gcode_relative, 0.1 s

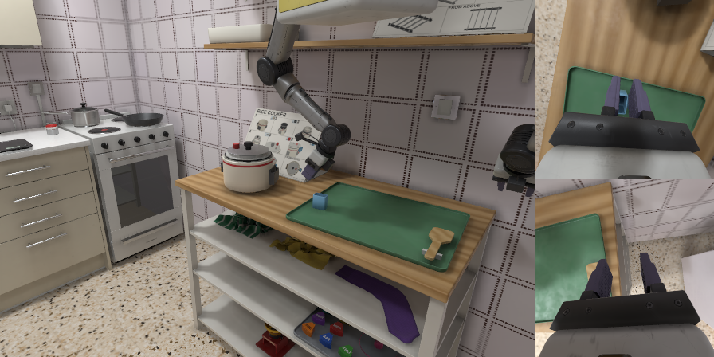R 437 -147 1069, 62 34 -71, 48 -88 0, 45. L 127 342 980, -30 43 -85, 82 57 0, 17. Base. Camera -420 -624 1372, 35 87 -35, 93 -37 0

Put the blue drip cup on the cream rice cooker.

T2 G91 G1 X6.6 Y-12.7 Z-4.7 A-0.5 B-0.1 C0.2 S16.9
